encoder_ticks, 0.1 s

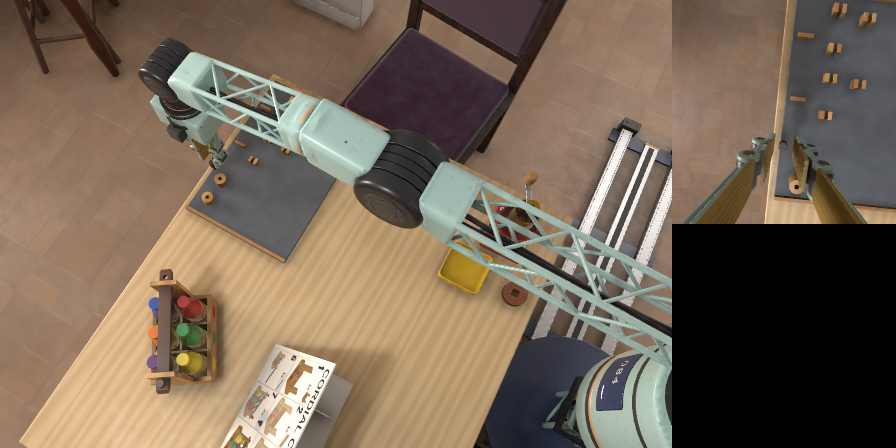R joints 0 84 19 0 78 -90, 1149 -4 76, 0 0 -100, -100 0 0, 32. Torso joints 176. Base. Camera 585 357 1276, 17 -28 -94, -86 -51 0
2050,3000,2259,2046,2935,1024,32,176,0,0,2048

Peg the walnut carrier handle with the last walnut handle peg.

2050,3007,2263,2046,2922,1024,30,176,0,0,2048
